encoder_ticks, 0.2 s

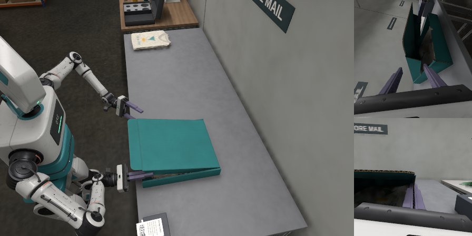R joints 59 38 -119 113 -47 -98 125, 512 -175 117, 100 -5 5, -4 -99 -12, 2. L joints 74 72 -122 108 -113 -38 107, 496 206 132, 70 -71 -7, -27 -17 -95, 73. Torso joints 376. Base. Camera 517 -763 1181, 14 65 -75, 98 -20 1
2714,2485,698,3338,1516,937,3470,2,2893,2872,654,3273,766,1611,3266,73,376,0,0,2048

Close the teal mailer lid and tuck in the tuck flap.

2719,2491,698,3348,1525,948,3470,4,2927,2871,648,3270,703,1659,3271,73,375,0,0,2048
